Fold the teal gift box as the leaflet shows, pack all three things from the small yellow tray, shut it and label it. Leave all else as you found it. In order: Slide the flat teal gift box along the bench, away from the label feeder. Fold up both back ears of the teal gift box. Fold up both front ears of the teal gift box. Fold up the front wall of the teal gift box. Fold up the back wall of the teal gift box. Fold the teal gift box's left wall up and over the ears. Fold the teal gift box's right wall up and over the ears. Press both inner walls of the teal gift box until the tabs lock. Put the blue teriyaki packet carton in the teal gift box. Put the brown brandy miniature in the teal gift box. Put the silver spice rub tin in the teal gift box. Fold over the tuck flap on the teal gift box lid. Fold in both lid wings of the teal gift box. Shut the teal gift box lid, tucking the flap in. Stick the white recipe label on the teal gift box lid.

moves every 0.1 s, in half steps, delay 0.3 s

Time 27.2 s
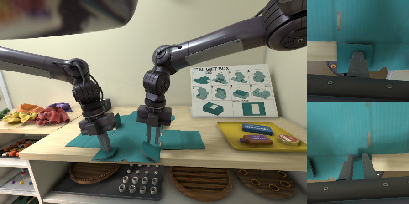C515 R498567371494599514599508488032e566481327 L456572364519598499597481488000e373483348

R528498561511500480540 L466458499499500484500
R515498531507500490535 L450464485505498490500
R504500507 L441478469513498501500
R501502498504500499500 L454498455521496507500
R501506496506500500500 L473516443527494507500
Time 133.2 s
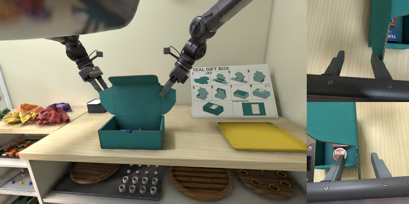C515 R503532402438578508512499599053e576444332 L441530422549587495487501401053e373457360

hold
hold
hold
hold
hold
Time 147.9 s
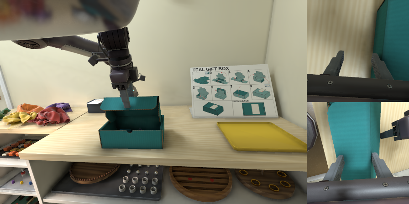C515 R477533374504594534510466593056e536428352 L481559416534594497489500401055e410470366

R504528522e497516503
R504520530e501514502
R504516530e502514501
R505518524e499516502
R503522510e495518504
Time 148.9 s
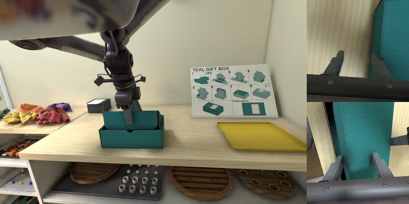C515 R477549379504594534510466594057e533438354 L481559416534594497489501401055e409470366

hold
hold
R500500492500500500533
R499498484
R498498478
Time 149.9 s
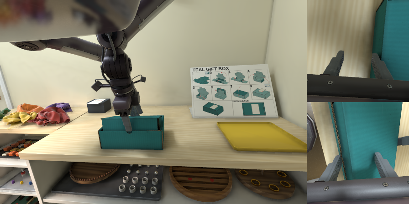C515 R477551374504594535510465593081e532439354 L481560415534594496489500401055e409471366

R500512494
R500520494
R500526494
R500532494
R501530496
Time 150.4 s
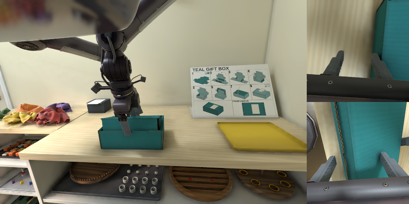C515 R477553373504594535510465593090e532441355 L481560415534594496489500401055e409471366

R501524496
R501514498
Re498500501
hold
hold
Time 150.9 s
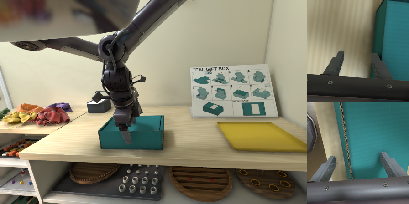C515 R477560373504594535510465593090e531446355 L481560415534594496489500401055e409470366

R500472494 L492470500500500500485
R501440489 L481442507
R504428491498500501500e520452496 L474436510502500499500
R510436493497500503500e529450492 L465444510504500499500
R531450499494498508500 L442456523513500501500
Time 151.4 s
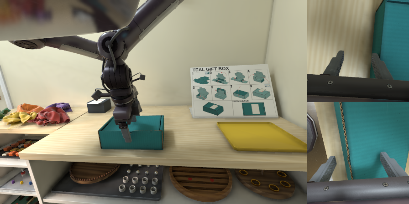C515 R477556372504594535510465593090e531444355 L480555416534594496489500401055e408469366

R552464506493498510500 L417470536521500500500
R566474512492498515500 L404482544524500497500e413486481
R570480513488496518500 L397490546526500497500
R570482511488496518500 L395488547529500498500
R570482511490498517500 L394488545529500500500
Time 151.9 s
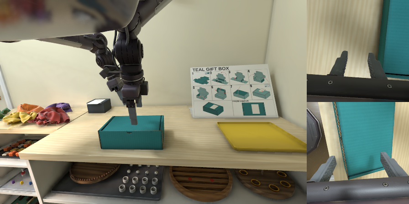C515 R485542373497595530511470595090e544433351 L463543423534594508489512401040e392464366

R572482513490498517500e587516432 L394488545529500498500
R572482513488498516500e576528432 L395488547529500498500
R572482513488498516500e564526434 L393488547529500498500
R573482515490496517500 L395488547529502498500
R573482515490496517500 L393488547529500498500
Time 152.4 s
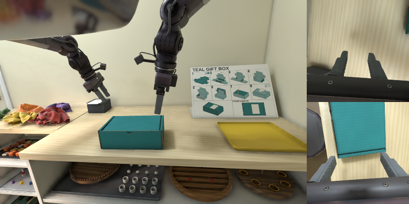C515 R505537377481596520512482598090e573431333 L434541437536588532490538408040e369461356

R570482513490498515500 L394488545529500498500
R568482512490498515500 L399490546529500498500
R562482512489498513500 L411494546527500499500
R546488508493498510500 L444508545518500499500
R528492504496500507500 L477524544512500499500e535518534
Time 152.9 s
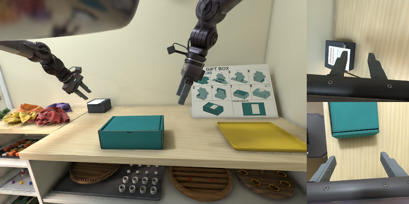C515 R526531381463593508511495599090e587435316 L402538452538574556490563423040e355461344

R513496501 L508538543
R504498499 L522540541
L519526524
hold
L500496494
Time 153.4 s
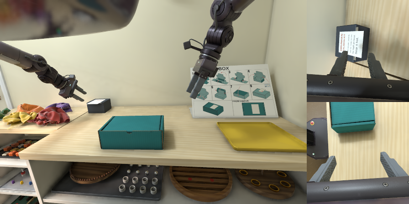C515 R533529383458591504510500599090e588435314 L396545465539567563490571430040e364466351

hold
hold
hold
R502502499 L502500501
L505500503
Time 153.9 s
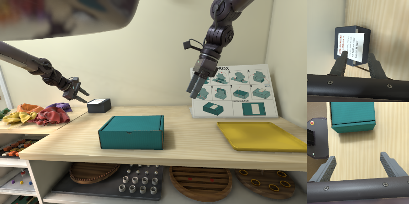C515 R533529383458591505510500599090e588435314 L397546466538567563490571430040e365467352

hold
R499498498
hold
hold
R501498498500500500460 L504504505
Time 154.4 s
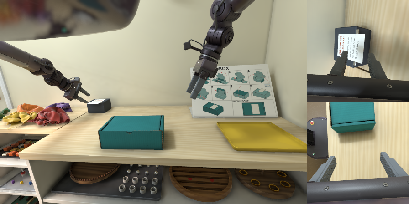C515 R533530383458591505510500599090e587435314 L397547467538568563490571430040e366467352

R501500498500500500460 L505512511
R501500498500500500460 L506514515
L506514513
L510512512
R499498496500500500460 L510516514
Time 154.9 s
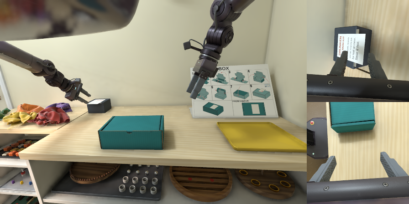C515 R533530383458591504510500599090e587435314 L398549469538568563490571430040e369468354

R499498498500500500460 L510518514
R499498498500500500464 L510514512
L507506504
hold
hold
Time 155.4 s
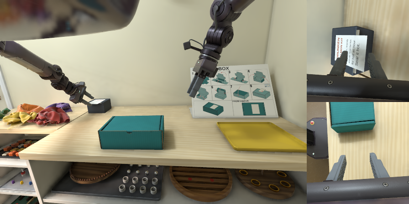C515 R533530383458591504510500599033e587435314 L400554474539568563490571430040e386473361

R499498496
L500496492
hold
L502496493
hold
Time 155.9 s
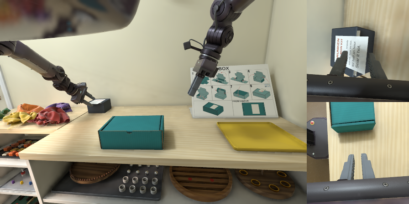C515 R533530383458591504510500599013e587435314 L401554475538568563490571430040e388473361

hold
hold
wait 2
R499498496
hold
R499496496
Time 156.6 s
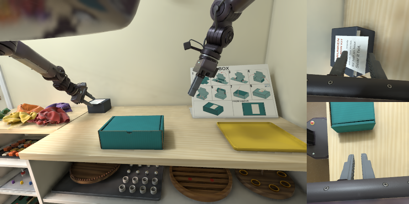C515 R533530383458591504510500599013e587435314 L401555475538568563490571430040e388473362

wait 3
L500492494500500500460
L500488494
L502484493
L500484494
L500486494
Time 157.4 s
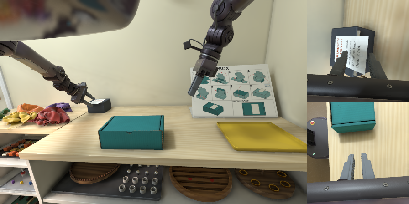C515 R533529383458591504510500599013e588435314 L401554475538568563490571430040e388473362

L502482501
hold
hold
hold
L500500494
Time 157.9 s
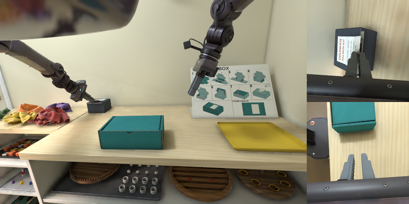C515 R533529383458591504510500599013e587435314 L401551475538568563490571430000e385471361

L501492498
L501480504
L502470508
L502468506
L504464505
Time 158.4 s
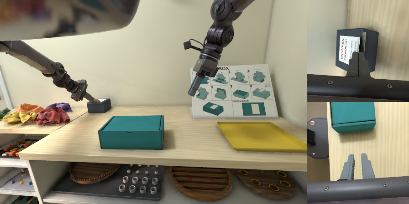C515 R533529383458591504510500599013e587435314 L401550476538568563490571430000e386470362

L505460505
L501460504
L501456504
L502450499
L501444496
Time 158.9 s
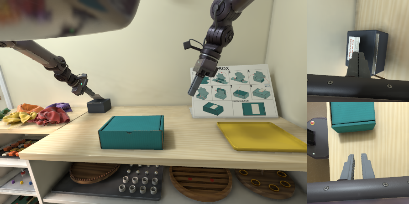C515 R533529383458591504510500599013e588435314 L402541480538568563490571430000e388466364

L502440487
L508440477
L525456457
L545472437
L561486422500500500500
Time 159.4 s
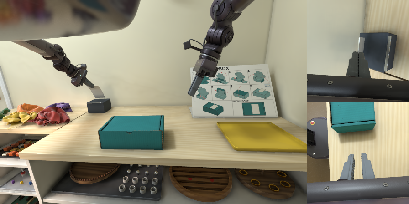C515 R533529383458591504510500599013e588435314 L402529481538568563490571430000e380460363

L573494413
L578502407
L578502407500500500500
R499500498 L576502408
L576502408
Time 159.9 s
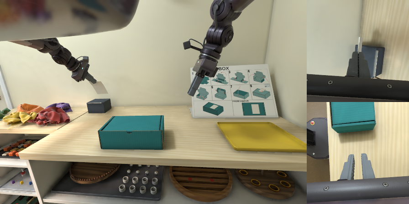C515 R533529383458591504510500599013e588435314 L415522464537568563490571430000e361458351

L576502408499500498500
L576502408
L574502408500500500500
L574504408
L574502408500498500500
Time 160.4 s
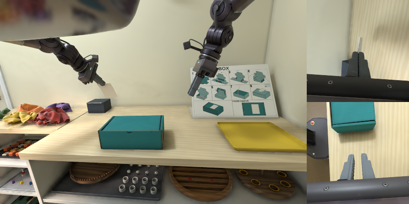C515 R533530383458591504510500599013e587435314 L438523437537568564491571430000e354461344

L576502408
L574502408
L574504408
L574502408e548530528
L574502408e558534529
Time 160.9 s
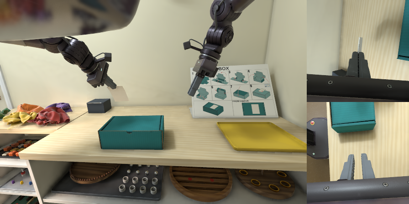C515 R533530383458591504510500599013e587435314 L459524412536567564492571430000e359467346

L574502408500498500500
L570502411
L544500444
L513500480
hold
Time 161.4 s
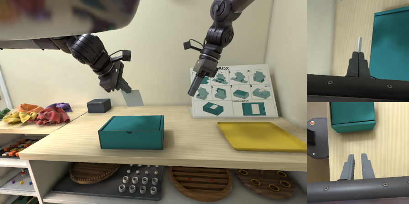C515 R533530383458591504510500599013e587435314 L479525386536568564493571430000e375479352

hold
hold
L499498498
L499508498
L492530502501496504500
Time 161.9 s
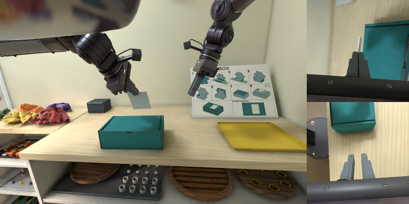C515 R533530383458591504510500599013e587435315 L483525382536568564493571430000e377481352

L487544504
L490542501501498504500
R485500504501500496500 L494534500501498502500
R463502517500500492500e475490543 L498526492502498499500
R444504529499500488500e460488563 L495520491504500499500
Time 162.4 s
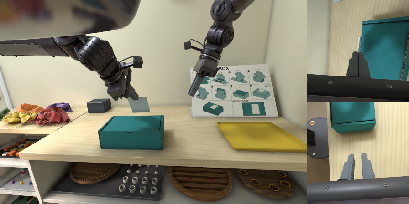C515 R534530383458591504510500599013e587435314 L482532383533568565493571430000e378476356

R429504537499500484500e445492576 L495516489504500499500
R424506538499500484500e433494579 L497514488504500499500
R423506537498500484500 L496512487504502501500
R423506530499500484500 L496512487506500500500
R419506515501500483500 L498512486506500498500
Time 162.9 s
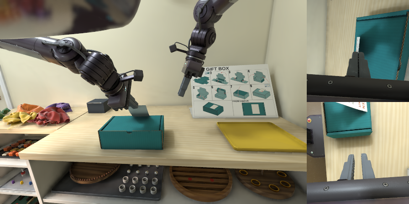C515 R523531389466594504510500599013e580433326 L482538381532567567493573431000e381470360

R416506505501500483500 L499512490506500498500
R416506503501500481500 L497512490506500500500
R415506501501502481500e404502548 L497514490506500500500
R418508503503502482500e401498539 L497514490506500500500
R435522500502500487500e415510529 L499516488508500500500
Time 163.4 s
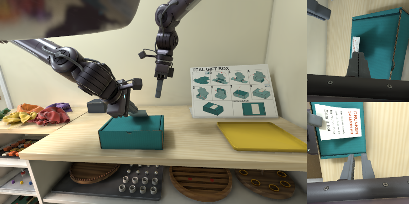C515 R498533396483599503510499599013e555433347 L481542379533562571493576436000e391462366

R467542493e453532518 L498520486512500499500
R493554490501500498500e480538510 L501522487514500498500e586476511
R505554488e487534506 L504522486514500498500e578492503
R505548490 L500520485513500501500e566496500
R501540496 L497518488513498501500e557504496
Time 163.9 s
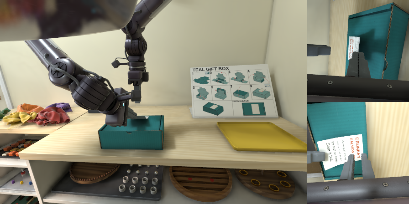C515 R482541396495600503511497599013e537437353 L480547376533555576494582443000e409455370

R499538496 L497516490512500499500e549514490
R499532496 L497510490
R499524498
R499512498
L499500496500500500500
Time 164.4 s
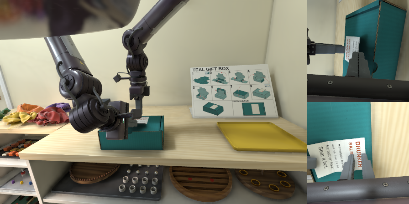C515 R483554395496600504510497599013e536445354 L480552374534545582495588453000e424457368

R499506498
hold
L499500498500500500518
L499498498
L500496500
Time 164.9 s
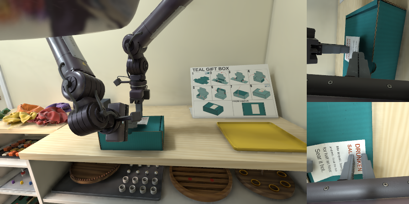C515 R483555395496600504510496599014e535445354 L480552373534545582495589454000e424457368

L501492502
L500494500
L500494500
L499492498
L496486487
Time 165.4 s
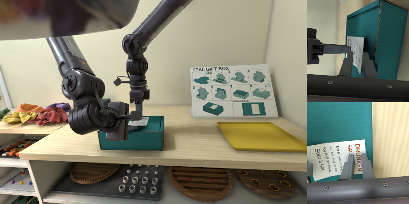C515 R483555395496600504510496599014e535445354 L480551374534545583495589454018e424456369

L494482473
L493480467498498501500
L485480471494498502500
L464480490482498503500
L445478510471498506500
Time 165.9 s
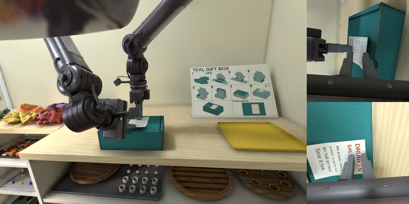C515 R483555395496600504511496599014e535445354 L480548369534546582495588453018e420457369

L435476521464496506500
R499504498 L432476524464496506500e352462478
R499498498 L431472536466496505500e362460462
R499490498 L431470551469496507500e379458454
R501482496 L431468557471498506500e386468443
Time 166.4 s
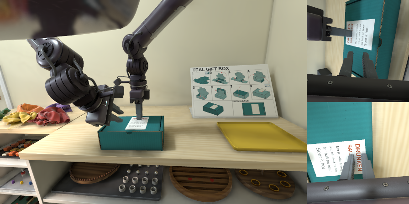C515 R483555395496600504511497599014e535445354 L465542371528568568492572431018e390449368

R501480489 L428470554473498506500e403474438
R501488475 L419476544478500502500
R499496461 L414484535482504495500e403496409
R499506454 L412490527485504492500e413512406
R501508458 L416490526488504493500
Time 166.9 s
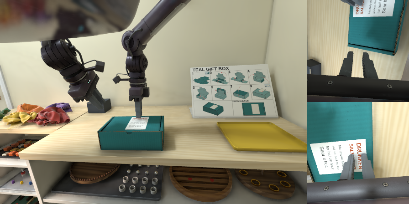C515 R482552394496600504511496599013e537444354 L447534385524584549491553415018e364441356

R502516472 L447492517491504496500
R503522489 L483496507
R506516498
R504504499 L504500499
R504494493
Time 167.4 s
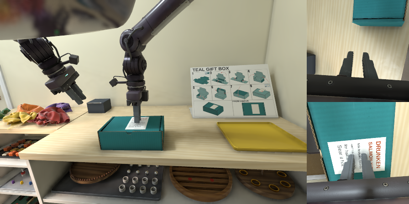C515 R482555385496600504511496599013e540445353 L427532392530587538490542410018e345441334

R502482485
R496484464
R496496443e510496499
R498512455e500504500
R501520481
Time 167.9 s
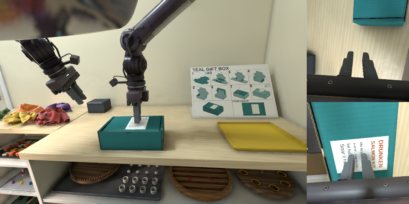C515 R482553383496600504511496599013e541444353 L427532392530588538490542410018e345441334

R500516494
hold
R502492499
R502478499
R499478498
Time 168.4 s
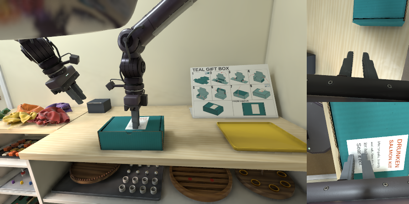C515 R481556375496600504511496599013e542445352 L427532392530587538490543410018e345441334

R501490496
hold
hold
hold
hold
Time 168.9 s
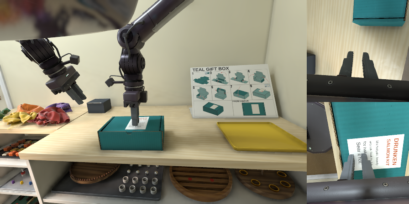C515 R481553375496600504511496599013e543443352 L427532392530588538490542410018e345441334

hold
R504500499
hold
hold
hold
R508472498501500502540 L499498498500500500540
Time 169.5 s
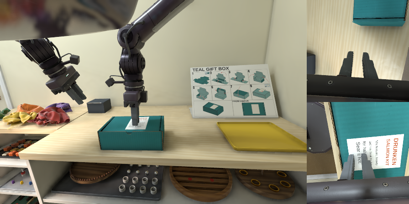C515 R481553376496600504510496599013e543443352 L427532392530588538490542410018e345441334

R518448499499500504540 L499498496500500500540
R544448502501500510540 L497494497500500500540
R574462504500500515540e586474459 L495490495498500501540
R591468505499500519540e596478443 L493488496498500501533
R596470508500500521528 L493490496498500501500
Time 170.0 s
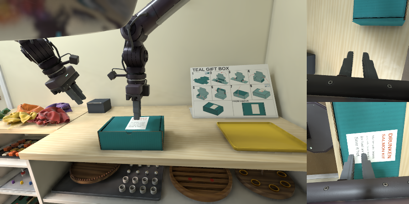C515 R486545376492600504511497599017e551438349 L427532392530588538490542410026e344441333

R593472507502500520500 L491490496496500501500
R591470507501500518500 L489488497
R592470509499498519500 L489490497498500501500
R594470509500498521500e549496432 L488490495498500499500
R594472509502500520500 L489490497498500501500
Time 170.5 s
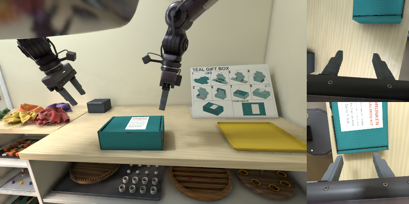C515 R509537378476597505511498599060e573435333 L424529391530589536490540409059e343441331

R585472507501500518500e531516448 L491490496496500501500
R553482504499500511500 L495494497
R518496499
hold
hold
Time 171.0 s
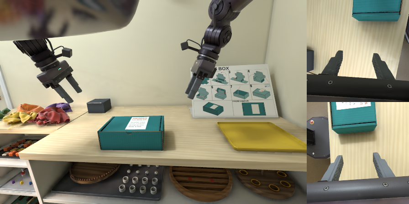C515 R533530381458591505511499599060e588435314 L422527391530590533490538408059e342441328

R498498499
hold
L501496496
hold
L499498496
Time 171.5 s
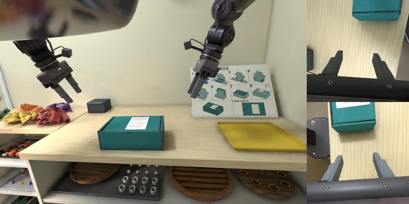C515 R534530381458591504510500599060e588436313 L421527391530590533490537408059e342441328

hold
hold
hold
hold
hold
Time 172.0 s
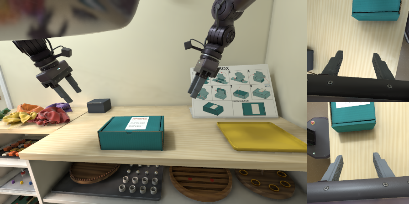C515 R534530381458591504511500599060e588436313 L421527390530590533490537408059e342441328

hold
hold
hold
hold
hold
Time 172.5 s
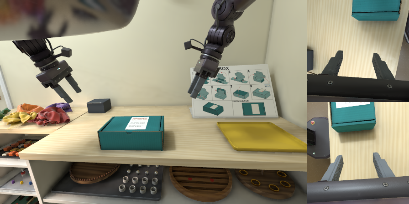C515 R534530381458591504511500599060e588436313 L421527390530590533490537408059e342441328

done
